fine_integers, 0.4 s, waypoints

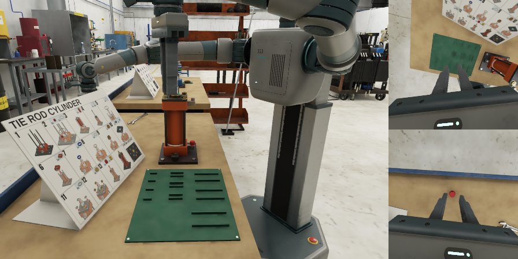R 765 -450 49, 0 0 -100, -57 -82 -1, 37. L 683 183 319, 0 0 -100, -15 -99 0, 25. Base. Camera 963 745 430, -50 -80 -33, -85 53 1
76511,-44959,4915,-29923,9392,-32,3685,68320,18300,31890,-31286,2339,-41,2503,0,0,0

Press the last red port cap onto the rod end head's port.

76670,-44788,1245,-29924,9413,-41,3685,68347,18310,31847,-31295,2342,-32,2503,32,6,0
